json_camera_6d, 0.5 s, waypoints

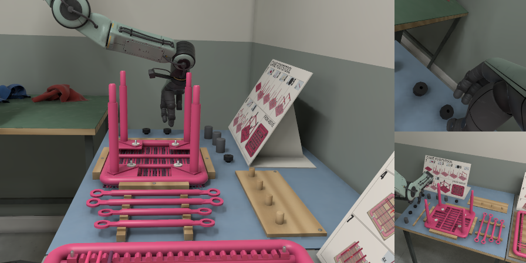R -97 -42 1347, -4 97 26, -24 -26 94, 38, tips 19 27 149, 31 85 150, 8 85 150, -13 49 80. Base. Camera 372, 3 -96 -27
{"arm": {"position": [-0.097, -0.042, 1.347], "rotation": [-0.971, 0.028, -0.237, -0.236, -0.261, 0.936], "gripper": 0.038, "thumb": [0.019, 0.027, 0.149], "index": [0.031, 0.085, 0.150], "middle": [0.008, 0.085, 0.150], "ring": [-0.013, 0.049, 0.080]}, "base": [0.000, 0.000, 0.000]}

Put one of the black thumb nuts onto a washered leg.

{"arm": {"position": [-0.105, -0.014, 1.353], "rotation": [-0.971, 0.028, -0.237, -0.236, -0.261, 0.936], "gripper": 0.038, "thumb": [0.019, 0.027, 0.148], "index": [0.031, 0.085, 0.150], "middle": [0.009, 0.085, 0.149], "ring": [-0.013, 0.049, 0.080]}, "base": [-0.001, 0.000, 0.000]}
